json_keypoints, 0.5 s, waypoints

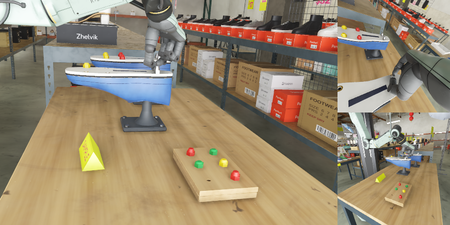R 211 537 164, -18 -5 -98, -38 93 2, 4, tips 22 38 129, 25 68 131, 8 54 76, -13 51 68. Base. Camera 932 64 297, -77 56 -29, 57 82 6
{"arm": {"points": [232.5, 543.4, 282.5, 215.8, 526.4, 164.3, 206.8, 548.2, 164.7], "thumb": [22.5, 38.3, 129.2], "index": [24.7, 67.7, 131.0], "middle": [8.0, 54.3, 76.2], "ring": [-13.5, 51.5, 67.6]}, "base": [0.0, 0.0, 0.000]}

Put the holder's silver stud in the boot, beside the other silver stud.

{"arm": {"points": [231.2, 543.3, 284.8, 214.5, 528.3, 166.5, 206.6, 547.5, 167.0], "thumb": [23.4, 45.3, 125.8], "index": [25.2, 63.4, 128.5], "middle": [8.0, 54.4, 76.2], "ring": [-13.5, 51.5, 68.1]}, "base": [0.0, 0.0, -0.001]}
